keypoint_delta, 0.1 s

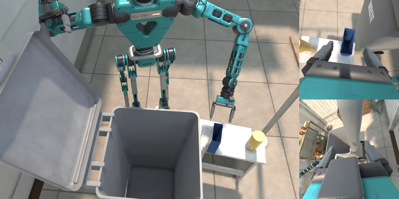R -402 668 803, 24 53 -81, -94 32 -7, 94. L 379 1176 675, -18 73 -66, -97 0 26, 94. Camera 1919, -2 82 57, 100 2 0

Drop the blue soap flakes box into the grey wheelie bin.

R500497510500500500500500500 L504514501500499500501499500
